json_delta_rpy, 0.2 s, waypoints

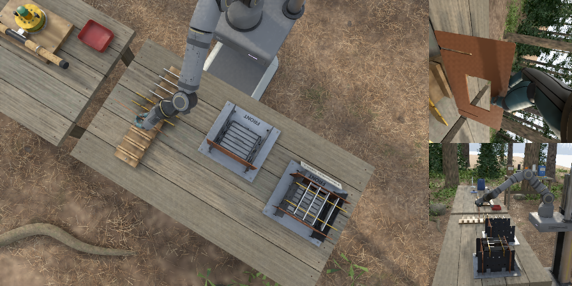R 626 -108 951, 0 -77 -64, 100 0 0, 0, tips 13 35 104, 18 43 106, 3 44 105. Base. Camera 695 235 1919, -12 -7 -99, -50 86 0

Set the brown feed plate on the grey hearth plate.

{"arm": {"position": {"x": -9.1, "y": 24.9, "z": 24.5}, "rotation": {"roll": -0.1, "pitch": -0.9, "yaw": 0.2}, "thumb": {"thumb_x": 5.2, "thumb_y": 32.0, "thumb_z": -19.0}, "index": {"index_x": -3.2, "index_y": -23.4, "index_z": -13.8}, "middle": {"middle_x": 1.1, "middle_y": -9.9, "middle_z": -6.0}}, "base": {"forward": 0.1, "left": 0.1, "turn_left": 0.0}}
